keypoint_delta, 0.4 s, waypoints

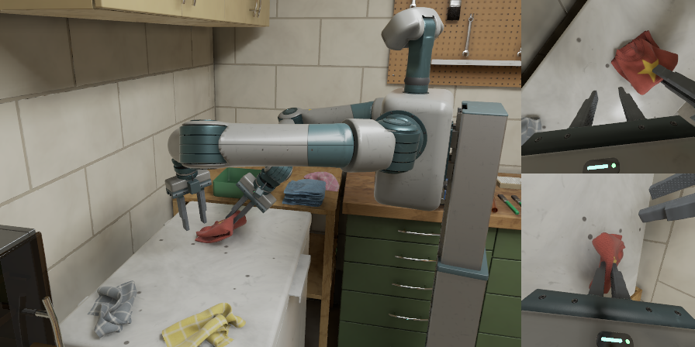R -94 589 1344, -59 77 26, -70 -64 31, 13. L -202 555 1235, 7 99 16, 81 -15 57, 50. Base. Camera 665, 0 30 95, 100 -1 0

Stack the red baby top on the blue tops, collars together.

R502364541495496501504504497 L500500500 B500500500
